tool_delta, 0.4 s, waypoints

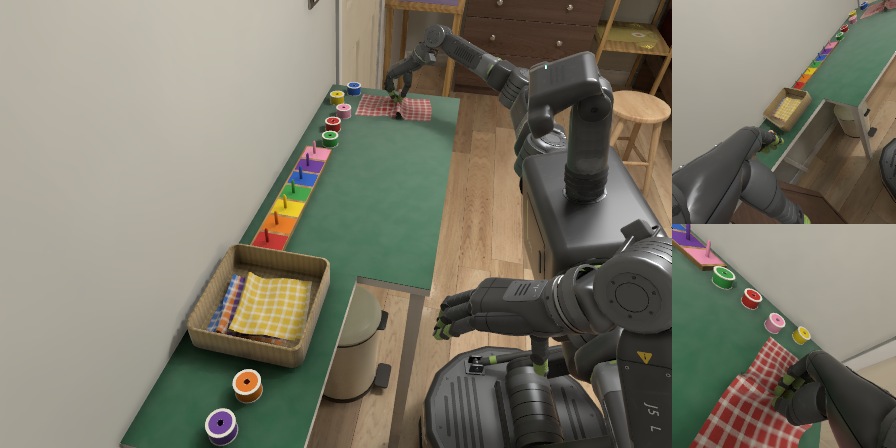R 194 739 1439, 0 100 0, -99 0 16, 0, tips 17 39 124, 21 53 124, 5 51 122, -13 63 122, -28 65 109. L 194 514 352, 0 100 0, 81 0 -59, 96, tips 15 12 123, 21 -106 124, 4 -106 125, -13 -107 122, -28 -104 102. Base. Camera 1598, 0 67 75, 100 1 0

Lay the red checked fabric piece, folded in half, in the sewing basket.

R517499365500500500500t500504499i500497499m500500500r500500500l500500500 L500500500500500500500 B500500500
